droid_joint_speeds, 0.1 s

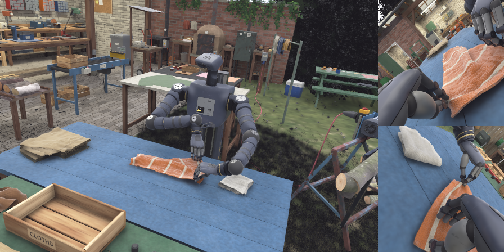R joints 63 10 -75 110 34 -87 57, 452 108 837, 2 1 -100, 85 53 3, 40, tips 15 19 124, 21 74 125, 4 74 125, -12 75 122, -28 77 109. L joints 70 29 -63 36 131 -82 -92, 654 187 837, 2 -47 -88, -5 88 -47, 0, tips 15 -44 124, 22 -56 127, 4 -42 123, -12 -47 122, -27 -49 109. Torso joints 588. Base. Camera 1820 582 1621, -86 -35 -38, -41 91 9

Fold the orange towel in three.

[-0.07, -0.01, -0.06, -0.05, -0.09, 0.07, 0.01, 0.58, 0.000, 0.000, 0.000, 0.000, 0.000, 0.000, 0.000, 0.000, 0.000, 0.000, 0.000, 0.000, 0.000, 0.000, 0.000, 0.00, 0.00, 0.00, 0.00, 0.00, 0.00, 0.00, 1.00, 0.000, 0.000, 0.000, 0.000, 0.000, 0.000, 0.000, 0.000, 0.000, 0.000, 0.000, 0.000, 0.000, 0.000, 0.000, 0.000, 0.000, 0.000, 0.00]
